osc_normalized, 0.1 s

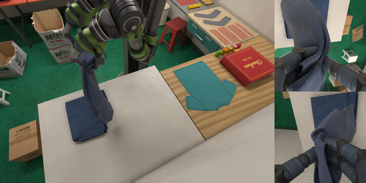R 458 12 479, 38 -11 -92, -74 55 -37, 1, tips 0 -7 142, 12 11 145, -12 11 145. L 541 130 497, 22 -34 -92, 74 -55 38, 0, tips 0 6 141, 12 -10 145, -12 -8 145. Base. Camera 733 429 865, -46 -20 -87, -48 87 5

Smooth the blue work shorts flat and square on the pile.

[0.000, 0.000, 0.000, 0.000, 0.000, 0.000, 1.00, 0.000, 0.000, 0.000, 0.000, 0.000, 0.000, 0.000, 0.000, 0.000, 0.000, 0.000, 0.000, 0.000, 0.000, 0.000, 1.00, 0.000, 0.000, 0.000, 0.000, 0.000, 0.000, 0.000, 0.000, 0.000, 0.000, 0.000, 0.000]
